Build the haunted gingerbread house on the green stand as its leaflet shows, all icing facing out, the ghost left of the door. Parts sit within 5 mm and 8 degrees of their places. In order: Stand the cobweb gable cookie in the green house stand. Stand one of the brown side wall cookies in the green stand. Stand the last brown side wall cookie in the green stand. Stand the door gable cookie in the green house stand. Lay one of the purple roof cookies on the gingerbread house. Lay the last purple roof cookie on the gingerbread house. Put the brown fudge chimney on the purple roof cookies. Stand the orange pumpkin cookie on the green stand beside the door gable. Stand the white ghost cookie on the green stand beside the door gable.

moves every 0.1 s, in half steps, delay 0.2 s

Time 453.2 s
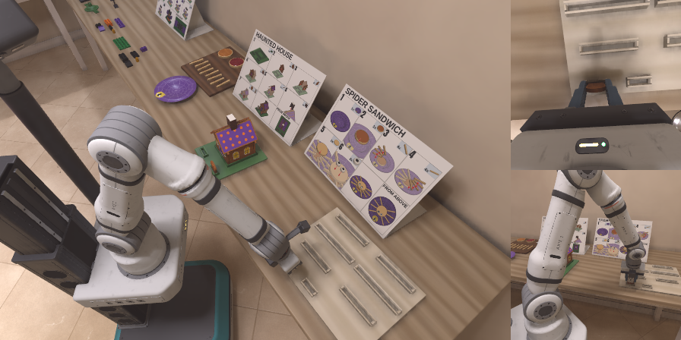C552 R521724341529594518556499417034e445598343

R500496500
R500490500
R500482500
R498474500
R500468500
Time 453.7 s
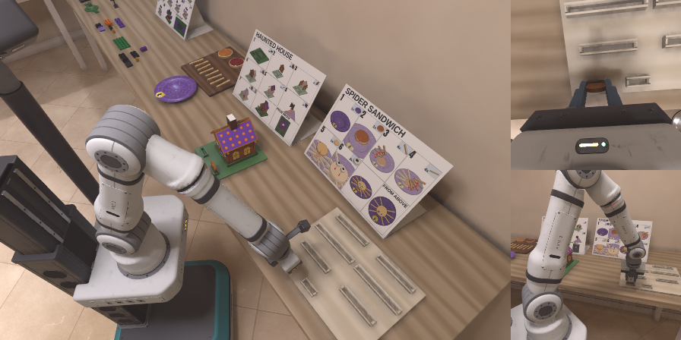C552 R521723341529594518556499417033e445598343

R500468500
R500476500
R500484500
R500490500
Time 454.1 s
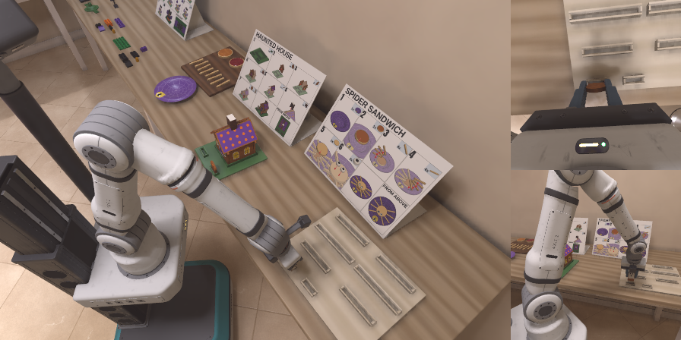C552 R520716341529594518556499417033e439596344

hold
hold
hold
R498490502
R495478507
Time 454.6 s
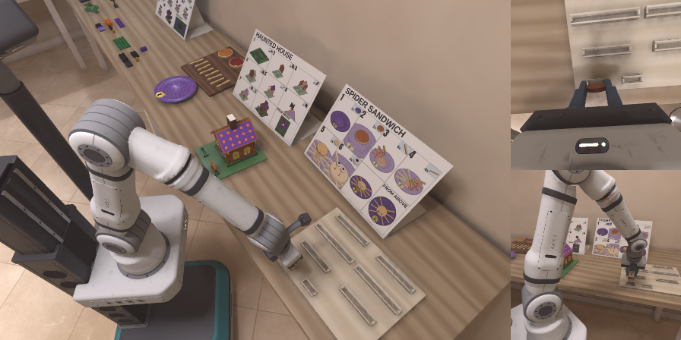C552 R520715341529594518556499417033e438595344

R484466522
R473458540
R472458568496502499500
R478464590494502499500
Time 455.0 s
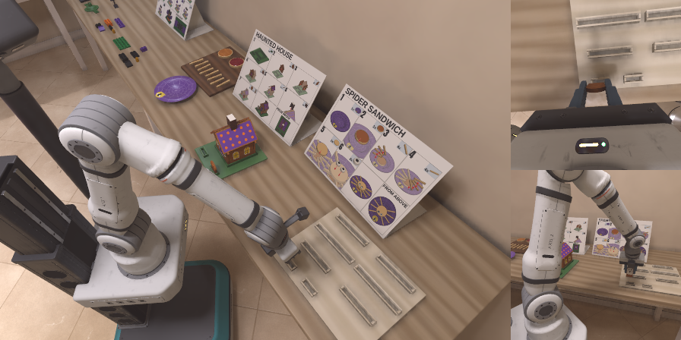C552 R518710344529594518556499417033e434594346

R488470603494502501500
R493472606496502501500
R497474607498502500500
R499474609500502500500
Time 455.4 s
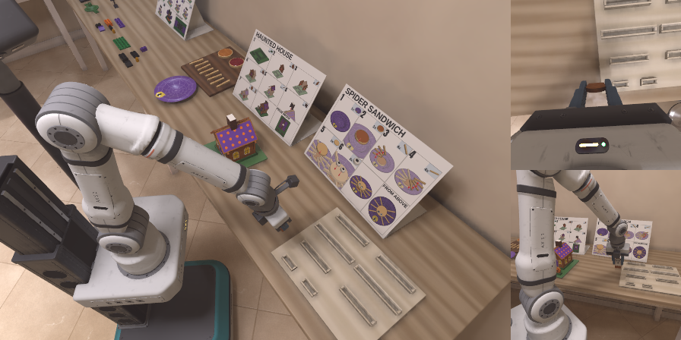C552 R514703363529595514555495416033e424591351

R497474609
R493474610502502502500
R485472609504502503500
R477470608506502503500
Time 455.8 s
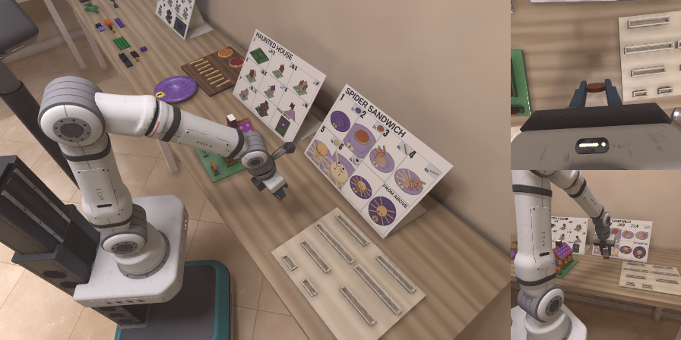C552 R514697385529595512554494416033e422591355

R467470606508500503500
R456470602509500506500
R443468593509500506500
R429468583509500506500
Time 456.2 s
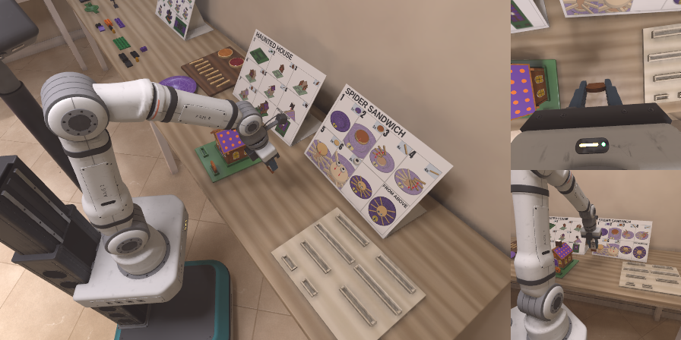C552 R508691408528595515553498415033e421591359

R416468573509500508500
R410470561506500509500
R403472552506500509500
R399474545507500507500
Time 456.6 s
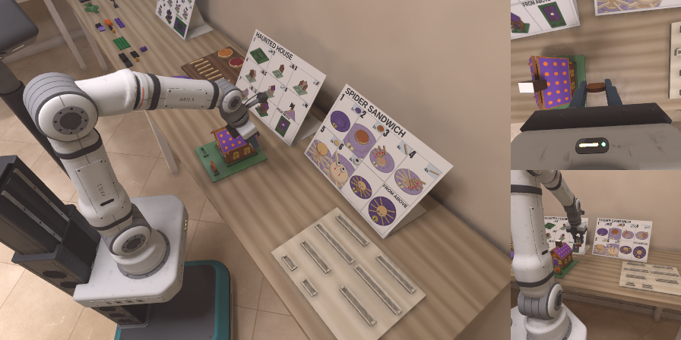C552 R492684424524595520552505415033e415590358

R394476538505502507500
R392480536503502507500
R392490534
R392500534500500502500
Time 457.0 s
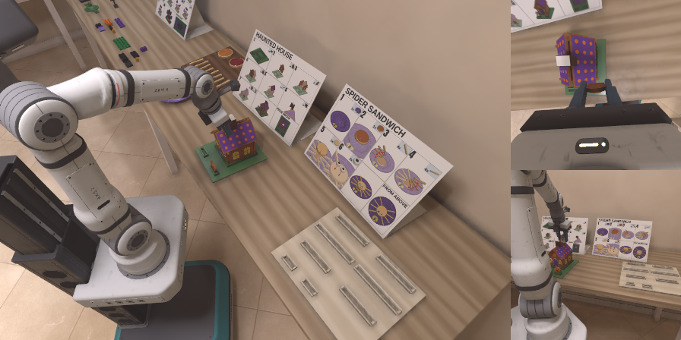C552 R471679433520595523551510414033e408590352

R398516537498502500500
R407534543496502497500
R433562547497502495500
R461582550497504491500
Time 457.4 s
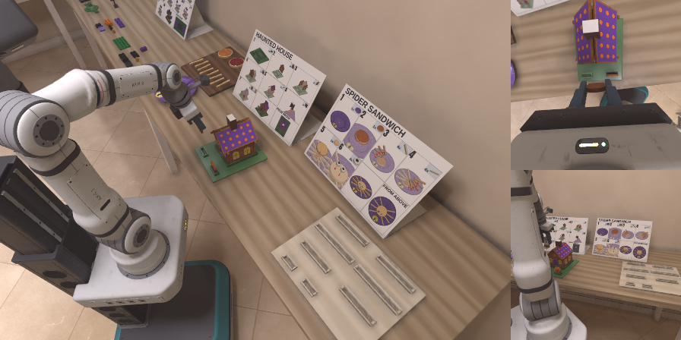C552 R450680441521595522549509414033e405590347

R484598544495504491500
R500602535495502491500
R510596522497502493500
R512584512499502496500
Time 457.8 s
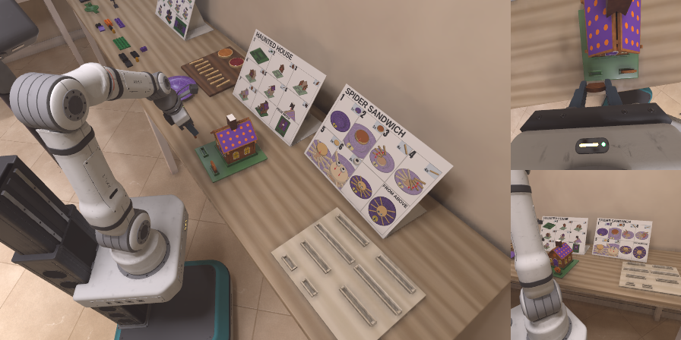C552 R442697451527594519548503412033e409590362

R511568506
R510554504
R508538503498500500500
R506524503
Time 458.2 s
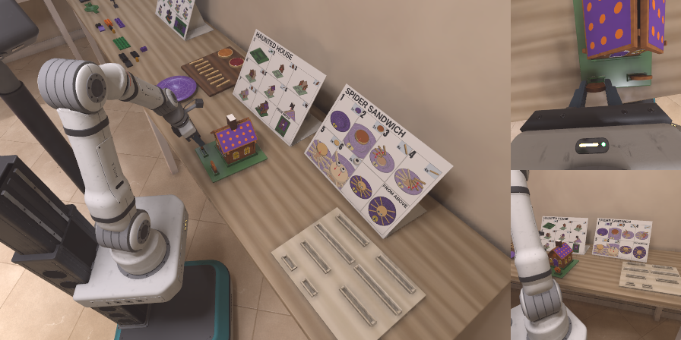C552 R445715453530594517547501412033e413594380

hold
R500502498
hold
R500500500
